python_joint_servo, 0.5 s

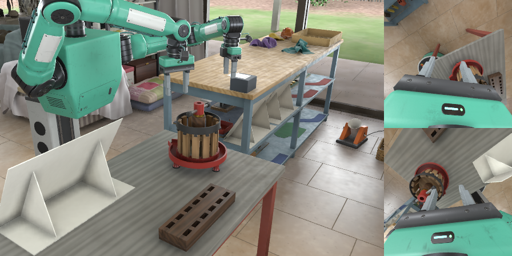R joints 137 18 -123 101 -47 72 98, 525 -48 348, 0 1 -100, -59 -81 -1, 56. L joints 97 62 -79 101 97 -106 86, 560 377 308, 0 -1 -100, 71 -70 1, 64. Torso joints 582. Base. Camera 1111 -1149 768, -39 82 -41, 90 44 2
right.servo_j([2.396, 0.317, -2.147, 1.756, -0.815, 1.254, 1.707])
right.gripper.move(0.056)
left.servo_j([1.696, 1.080, -1.375, 1.768, 1.696, -1.849, 1.504])
left.gripper.move(0.064)
torso.move(0.582)
base.move(0.000, 0.000, 0.000)

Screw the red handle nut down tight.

right.servo_j([2.402, 0.335, -2.152, 1.768, -0.817, 1.264, 1.700])
base.move(0.000, 0.000, -0.001)
